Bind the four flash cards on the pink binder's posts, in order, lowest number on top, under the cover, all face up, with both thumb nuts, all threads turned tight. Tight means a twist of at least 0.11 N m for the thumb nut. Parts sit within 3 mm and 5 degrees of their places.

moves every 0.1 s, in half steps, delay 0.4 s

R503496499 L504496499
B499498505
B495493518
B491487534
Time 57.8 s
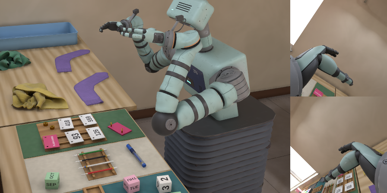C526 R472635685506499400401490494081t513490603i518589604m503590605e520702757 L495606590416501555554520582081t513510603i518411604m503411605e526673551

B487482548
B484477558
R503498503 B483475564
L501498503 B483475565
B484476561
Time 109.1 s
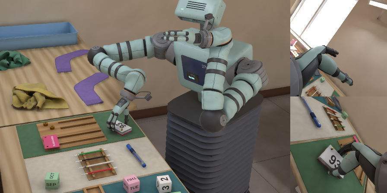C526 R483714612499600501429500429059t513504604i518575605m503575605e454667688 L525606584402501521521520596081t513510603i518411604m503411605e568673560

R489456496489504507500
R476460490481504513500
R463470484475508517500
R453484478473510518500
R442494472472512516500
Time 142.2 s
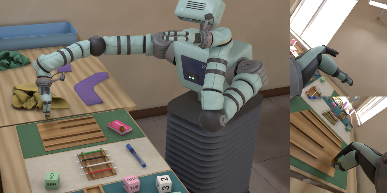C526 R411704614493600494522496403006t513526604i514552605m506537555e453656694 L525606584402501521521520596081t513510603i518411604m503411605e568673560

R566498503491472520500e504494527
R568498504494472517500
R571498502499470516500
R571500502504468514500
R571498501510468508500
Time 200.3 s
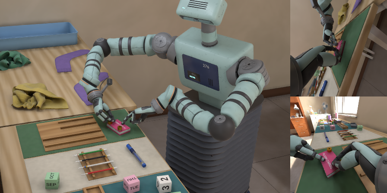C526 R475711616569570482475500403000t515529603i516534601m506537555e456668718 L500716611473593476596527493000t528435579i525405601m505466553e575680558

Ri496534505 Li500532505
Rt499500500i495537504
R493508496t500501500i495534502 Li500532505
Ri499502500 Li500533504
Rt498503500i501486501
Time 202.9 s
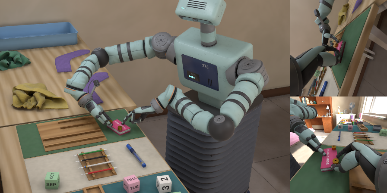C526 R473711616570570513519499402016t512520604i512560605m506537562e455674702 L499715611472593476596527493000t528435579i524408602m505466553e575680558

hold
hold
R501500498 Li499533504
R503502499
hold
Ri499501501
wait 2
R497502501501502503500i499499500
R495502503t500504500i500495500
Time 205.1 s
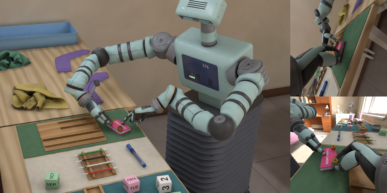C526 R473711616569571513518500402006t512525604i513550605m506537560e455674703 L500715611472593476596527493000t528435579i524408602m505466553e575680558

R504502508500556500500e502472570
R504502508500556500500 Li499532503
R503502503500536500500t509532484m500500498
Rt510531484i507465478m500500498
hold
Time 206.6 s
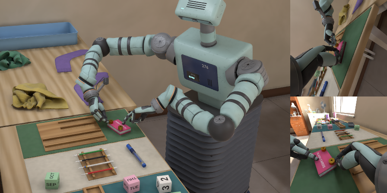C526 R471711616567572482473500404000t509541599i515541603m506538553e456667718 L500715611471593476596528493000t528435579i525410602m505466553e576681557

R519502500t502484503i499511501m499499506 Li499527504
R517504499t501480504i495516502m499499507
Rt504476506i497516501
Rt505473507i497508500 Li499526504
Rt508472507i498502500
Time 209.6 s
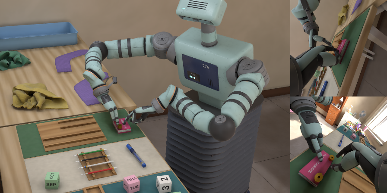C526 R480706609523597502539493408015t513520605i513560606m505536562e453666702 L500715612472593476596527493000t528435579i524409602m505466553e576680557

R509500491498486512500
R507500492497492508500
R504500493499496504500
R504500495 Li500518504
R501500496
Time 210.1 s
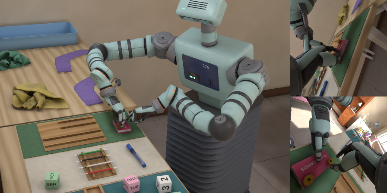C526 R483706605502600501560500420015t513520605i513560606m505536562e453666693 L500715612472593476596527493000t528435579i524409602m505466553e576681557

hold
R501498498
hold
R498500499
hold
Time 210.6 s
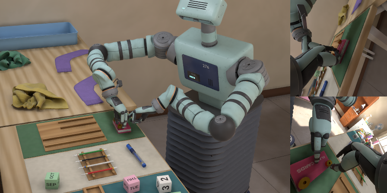C526 R484706603499600500562501422015t513520605i513560606m505536562e454666691 L500715612472593476596527493000t528435579i524408602m505466553e576681557

hold
Li499517504
hold
hold
R496500501 Li500517504
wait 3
R499500504500496500500 L497514495
R499500510500494500500 L497506495
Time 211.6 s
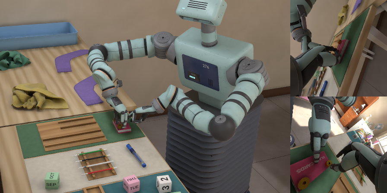C526 R484706603499600500562501422015t513520605i513560606m505536562e454666691 L500715612472593476596527492000t528435579i524408602m505466553e576681557

R497498514501492498500 L499496496
R499498515499492497500 L503492499
R502500513498492499500 L508492503
R503502511500494500500 L512492508i498509502
R502506507 L515498511i499506501
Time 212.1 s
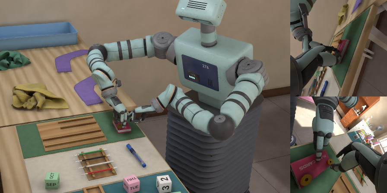C526 R484707605499600500565501424015t513520605i513560606m505536562e454666692 L500714611474593476596525493000t528435579i526410603m505466553e575680557

R501510503 L513502511i499502500
R502512501 L508506507i500500499
R502512501 L503510503i500499500
R502508501 L503510503i501500500
R502506501 L502512501i502500500
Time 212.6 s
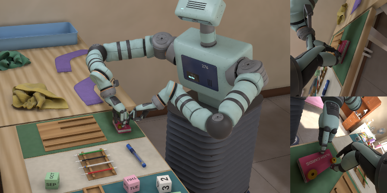C526 R483708607500600500568500427015t513520605i513560606m505536562e453666694 L502713613476594475597523493000t528435579i523420605m505466553e573678558

Li502499500
Li503499500
L500508500i503500500
Li503500500
Li503499500
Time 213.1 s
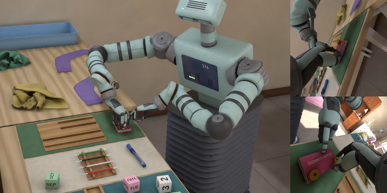C526 R484711607500600500568500427015t513520605i513560606m505536562e454668694 L503714613476594475597523493000t528435579i522414604m505466553e574680558

Rt500500499 Li503498500
Rt500504500i500497500
R503498499t500505500i500494500
R504496499 Li502499500
Rt500505500i500494500
Rt500502499i500498499 Li502499499
R503498499t500506498i500495498m500500499 Li502501500
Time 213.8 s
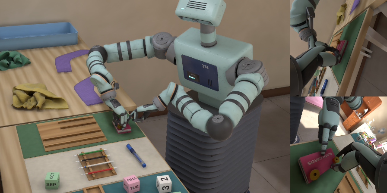C526 R483711607500600500568500427013t513521605i513558606m505536562e454668694 L503714613476594475597523493000t528435579i524409603m505466553e574680558

R505498497t500509497i501491497m500500497 Li502500499
R508498496 Li502499499
R512498496t501511497m500500497
R514496496t502512497m500500497 Li502500499
R516496495t502512497 Li502501500
R518498496t502513496m500500497 Li502502500
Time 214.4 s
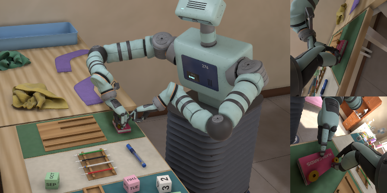C526 R484711607500600500568500427007t513525604i513552605m505536561e454668694 L502714613476594475597523493000t528435579i524408602m505466553e574680558

R516498495e501496490 Li501502500
R514496496t503512497m500500498
R511496497m500500498 Li501502501
L502506501i501502501
L502510501i501503501
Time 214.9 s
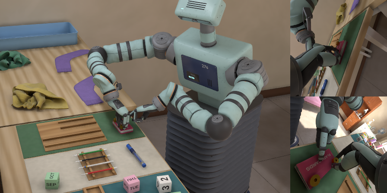C526 R487711606500600500568500427007t512524604i513550604m505536557e454668692 L502715613476594475597523493000t528435579i525407601m505466553e574680558

Rm500501499 L502514501i501502501
L502518501
L500518500i502503502
L501518498
Li503506503
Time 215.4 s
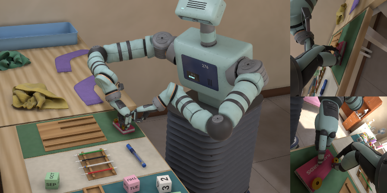C526 R488710605500600500568500427007t512524604i513550605m505536554e454667691 L502715613476594475597523493000t528435579i524406600m505466553e574680558

Rt504512497 Li504508504
L498512499i504510505
Ri501495499 Li504511505
R500498500 Li504513505
Li504515506
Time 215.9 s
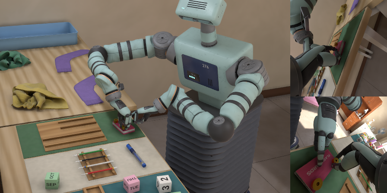C526 R489710605500600500568500427008t512524605i513550604m505537553e454668691 L503716613474593476597525493000t528435579i523400598m505466553e575682558

Rt503513496 Li504515506
Li504516506
Rt502511497 Li504518506
Rt501504499i500498499 L501506498i504519506
Rt500499500i500501500 L500496500i504520506
Rt500498500 L500490500i503520505
R504496501t500498500i500502500 L504486501
Rt500498500i500502500 L509486499497506495500
L513490494499514496500i499512502
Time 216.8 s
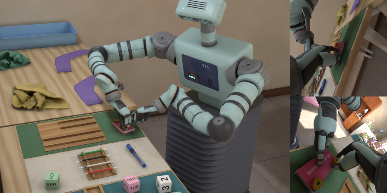C526 R488711605500600500568500427008t513524604i513551605m505537553e454668691 L502716613474593476596526494000t528435579i524403600m505466553e575682558

R504496501500504500500i500502500 L511496491499516497500i498507502
R502498501500510500500t500501500m500499504 L511502493499512497500
R502498501500516500500i499502500m500499506 L508508496501508498500i498504501
R501498503500520500500m500499506 L504512499i499506501
R501498503499518502500m500499503 L503514499i499505501
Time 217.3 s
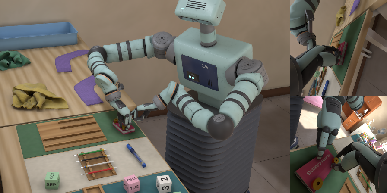C526 R488710605500600500568500427012t513521604i513554605m505537553e454667691 L503713613475594476597523489000t528435579i527419604m505466553e576679557

R499498502500516500500m500500502 L501518498i499503501
R500498500500510500500m500500502 L501524498i499502501
L499526497i499501500
L498526499i501502500
Rm500501501 L496524499i502502500
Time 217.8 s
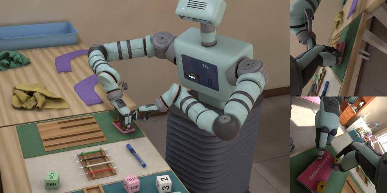C526 R489710606500600500557500418011t513522604i513556605m505536559e454666693 L504713612473594479596524483000t528435579i525416604m505466553e579678555

R497498501m500501501 L496522499
Rm500501501 L498518499i503506502
Li503510504
Rm500500501 Li503511505
Li503512505
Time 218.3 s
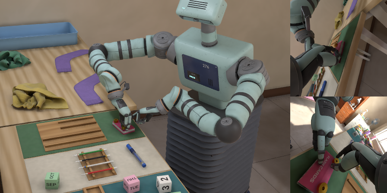C526 R489710605500600500554500416011t513522604i513556605m505536561e454666694 L505716612471593479595526483000t528435579i522404600m505466553e581681555

Li504513505
Li504511504
R499496502 Li504512505
Li505513505
Li505514505
Li505516505
Li505517505
R503500503 Li504518505
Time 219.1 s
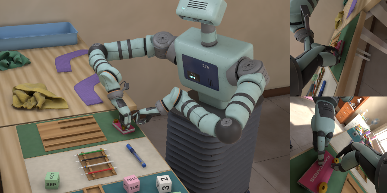C526 R489710606500600500554500416012t513522604i513556605m505536562e454666694 L504716612471593479595526483000t528435579i523402600m505466553e581681555

R511502510 Li504517505
R513502517500498500500 Li504518505
R501500523
R487498521 Li504519506
R484498503
R484498491 Li504520506
R479498487 Li504521506
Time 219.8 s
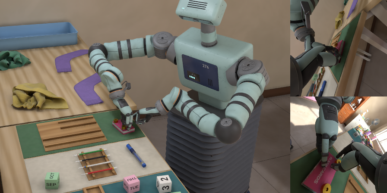C526 R490711608500600500554500416012t513522604i513556605m505536562e453666695 L504716612470593479595526483000t528435579i524403600m505466553e581681555

R472500491i499497500 Li504523506
R468500500 Li503524506
R481500494i500491499 Li503525506
R511500466i501488498 Li502525506
R530498455i501488498 Li502526506
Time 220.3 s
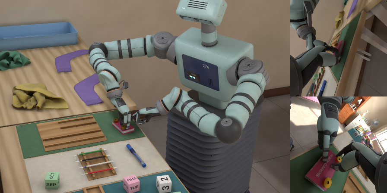C526 R487710608500600500555500416014t513522604i513561606m505536562e453666697 L504716612470593479595526484000t528435579i524403600m505466553e581681555

R526498479i501498499
R520498504i500502500
R523498514i500503501 Li502526505
R526498511t506503500
R530498504501500498500t510505500 Li501526505
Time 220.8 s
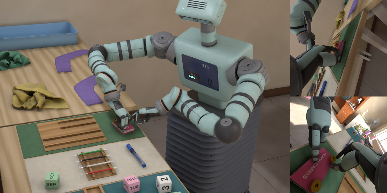C526 R487711602500600500555500416010t512522604i513553605m505536562e454667691 L504716612470593479595527484000t528435579i525405601m505466553e581681555

R522498511t513508500i500501500 L503520499496500488500i501526505
R494498538t514512500
R474498546t513515499
R472498522t505508499
R478500497t498500499
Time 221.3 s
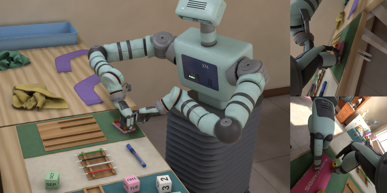C526 R492711603499600500555500416019t504515604i513556606m505536562e454667690 L504715612470593480595527483000t528435579i525407602m505466553e581681555

R475500487t495496500i499492499 Li500526505
R469500492i499490498 Li499527505
R468500500t497497501i500488498
R483500494i501489498
R514498465i500495499
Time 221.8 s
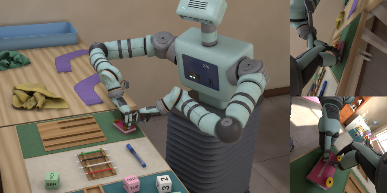C526 R489710609500600500555500416011t518527604i513564606m505536562e453666697 L504715612470593479595527484000t528435579i526407601m505466553e581681555

R533498450i500501501 Li499526504
R527500475i500504501
R519498506
R518498515
R522498509
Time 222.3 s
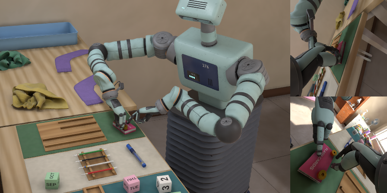C526 R485710605500600500555500416009t513522605i513552604m505536562e454667694 L504715612470593479595527483000t528435579i525408602m505466553e581681555

R528498503t505501500
R520498509t508504499
R492498535t511509499
R472498547t511513498 Li499525504
R473500523t504506499 Li499525504
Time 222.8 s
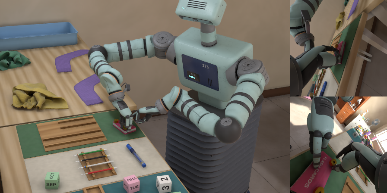C526 R491710603500600500555500416014t506519605i513556605m505536562e454667691 L504715612469593479595527483000t528435579i524408602m505466553e581681555

R478500495t499501500
R475500487t497498501i500492499
R472500491i499489499
R468500500i500487498
R481500494i501488498
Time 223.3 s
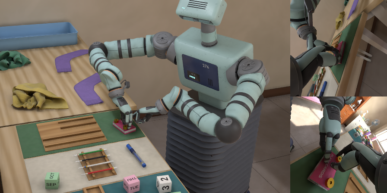C526 R489710610500600499555499416013t516524604i513563606m505536562e453666698 L504715612470593479595527483000t528435579i524407602m505466553e581681555

R514500465 Li499526504
R533498450i500502500
R527498475i499504501
R520498504
R520498515
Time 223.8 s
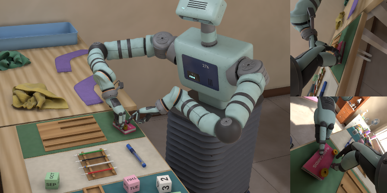C526 R483711608500600500555500416010t513522605i513553605m505536562e453666697 L504715612470593479595527483000t528435579i524408602m505466553e581681555

R522500509t501500500i500501500 Li499526505
R527500501t504502500
R520498509t507505500
R494498538t511509500
R472500547t512513499
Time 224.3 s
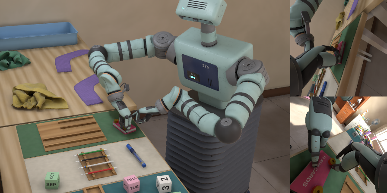C526 R490710603500600500555500416012t509521605i512555605m505536562e454667691 L504715612469593479595527483000t528435579i524408602m505466553e581681555

R472500520t504506499
R478500495t499501500
R475500487t497498500i500493499
R469500492i500490498
R468500500i501488498
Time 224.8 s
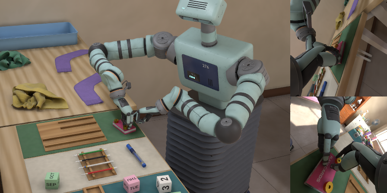C526 R490710609500600499555500416013t514523605i512559606m505536562e453666697 L504715612470593479595527483000t528435579i524407602m505466553e581681555

R483500494i501488498
R514498465 Li499526504
R532498447i500501500
R521500467i500504501
hold
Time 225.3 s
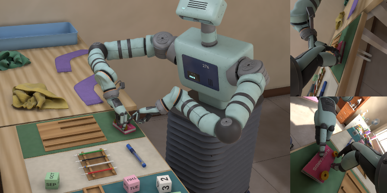C526 R484711608500600500555500416011t513523604i513557605m505536562e453666697 L504715612470593479595527483000t528435579i524407602m505466553e581681555

R500498500
hold
R501498503
R506498508
R513500513 Li500526504
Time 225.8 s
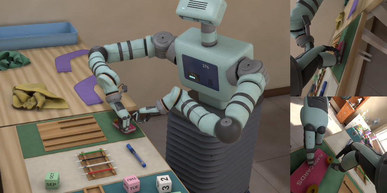C526 R487711601500600500555500416010t513523604i513555605m505536562e454667689 L504715612470593479595527483000t528435579i524408602m505466553e580681555

R519500513
R522500509
R528498503
R520498509t508504500
R492500535t510510500
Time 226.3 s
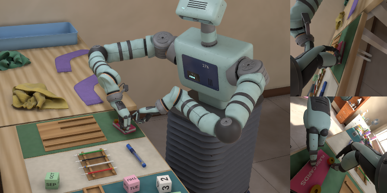C526 R489710602500600500555500416011t511523604i513555605m505536562e454667690 L504715612470593479595527483000t528435579i524408602m505466553e581681555

R472500546t510513499
R474498521t503505499 Li500525504
R478500495t499500500
R475500487t497498500i499492499
R471500492i499490498
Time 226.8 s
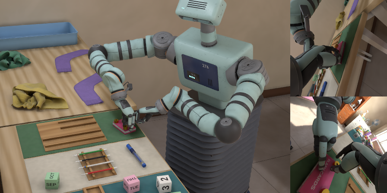C526 R492711607500600500555500416014t512519605i513555605m505536562e454666694 L504715612469593479595527483000t528435579i524408602m505466553e581681555

R470500501i500488498
R483500494i501488498e500494494 Li500527504
R512498464i501492498
R533498452i500501500 Li500526504
R529500476i500504501 Li500526504
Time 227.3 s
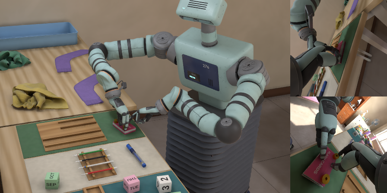C526 R486710608500600500555500416014t513523604i512563606m505536562e453666697 L504715612470593479595527483000t528435579i525407602m505466553e581681555

R520500504
R517498512
R522498509
R528498503
R520498509t508504500
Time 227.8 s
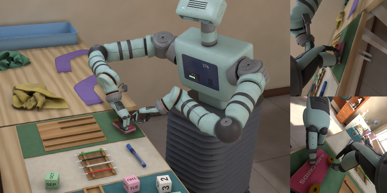C526 R488711602500600500555500416010t513523604i513554605m505536562e454666690 L504715612470593479595527483000t528435579i525408602m505466553e581681555

R492498535t511509500 Li499526504
R472498546t510512499
R472498522t503505499 Li499526505
R478500497t499501500
R475502487t497498501i499492499
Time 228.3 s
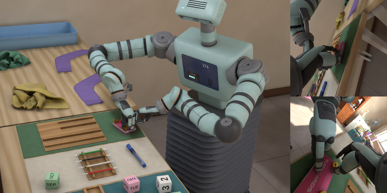C526 R493711604500600500555500416019t507514605i513555605m505536562e454666691 L504715612469593479595527483000t528435579i524408602m505466553e581681555

R469502492i499489499
R468500500t498499500i500487498
R483500494i501488498
R514498465
R533498450i500502500
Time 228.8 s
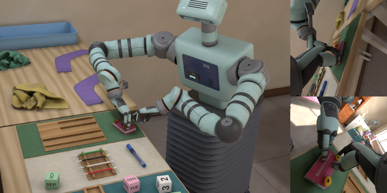C526 R487710608500600500555500416014t514523604i513565606m505536562e453665697 L504715612470593479595527483000t528435579i524407602m505466553e581681555

R527500475i500504501
R518500504 Li500525504
R518498515 Li500525504
R522498509t502500500
R527498502
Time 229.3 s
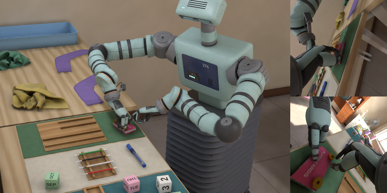C526 R487710602500600500555500416009t513522604i513552604m505536562e454666691 L504715612470593479595527483000t528435579i524408602m505466553e581681555

R519498506t508504500
R493498527t510509500 Li500524503
R471498537t510512499
R468498519t504506499
R475500500t499501500 Li500525504
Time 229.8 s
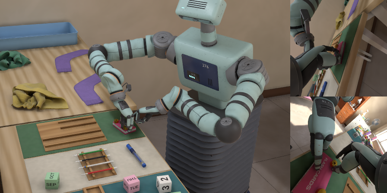C526 R492711603500600500555500416018t505515605i513555605m505536562e454666690 L504715612469593479595527483000t528435579i524409603m505466553e581681555

R475502494t497498500
R474500496i500490498
R475500498i500490498
R490500492i500492498
R517498474i500499500
